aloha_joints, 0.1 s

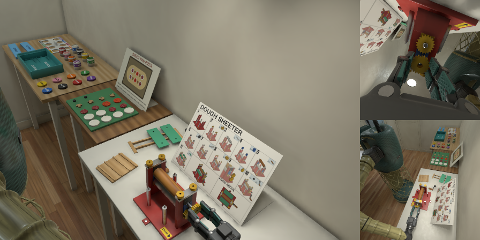R joints 92 62 50 80 10 -89 53, 669 -384 128, -22 97 0, -97 -22 0, 39. Torso joints 719. Base. Camera 342 -882 913, 36 73 -58, 91 -42 3
[1.609, 1.087, 0.873, 1.398, 0.174, -1.553, 0.918, 0.34, 0.719, 0.000, 0.000, 0.000]

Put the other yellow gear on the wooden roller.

[1.611, 1.088, 0.872, 1.401, 0.172, -1.549, 0.921, 0.23, 0.719, 0.000, 0.000, 0.000]
